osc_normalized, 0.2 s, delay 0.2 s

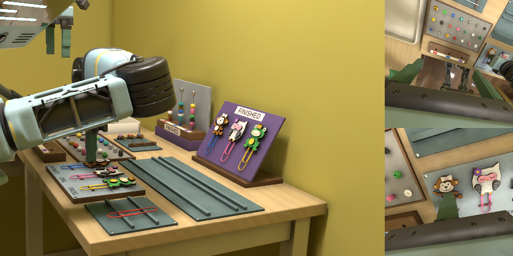R 424 -41 25, 1 1 -100, -11 -99 -1, 0. L 424 192 265, 0 0 -100, 0 -100 0, 110. Base. Camera -38 -1115 346, 57 80 -20, 82 -57 5

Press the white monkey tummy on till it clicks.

[0.000, -0.001, -0.003, 0.000, 0.000, 0.000, 0.99, 0.000, 0.000, 0.000, 0.000, 0.000, 0.000, -1.00, 0.000, 0.000, 0.000]
